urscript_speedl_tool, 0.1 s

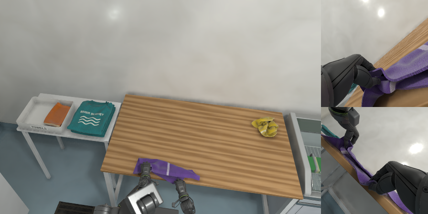R 157 1642 880, -18 67 72, -16 -74 65, 0, tips 12 31 105, 18 44 106, 3 41 106, -11 38 102, -23 40 92. L -35 1603 979, -1 77 64, 0 64 -77, 4, tips 11 -28 105, 18 -44 106, 5 -45 107, -11 -42 103, -25 -43 93. Base. Camera 1651, 2 72 69, 100 -3 0

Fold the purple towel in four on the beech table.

speedl(in_tool([0.000, 0.000, 0.000, 0.00, 0.00, 0.00]), a=5) # right
rq_move(255) # right
set_thumb([0.000, 0.000, 0.000]) # right
set_index([0.000, 0.000, 0.000]) # right
set_middle([0.000, 0.000, 0.000]) # right
set_ring([0.000, 0.000, 0.000]) # right
set_little([0.000, 0.000, 0.000]) # right
speedl(in_tool([-0.001, -0.004, -0.008, 0.00, 0.00, 0.00]), a=5) # left
rq_move(152) # left
set_thumb([0.000, 0.095, 0.008]) # left
set_index([-0.004, -0.054, 0.001]) # left
set_middle([-0.008, -0.052, -0.002]) # left
set_ring([0.006, -0.042, -0.006]) # left
set_little([0.008, -0.052, -0.009]) # left
set_base([0.000, 0.000, 0.00])
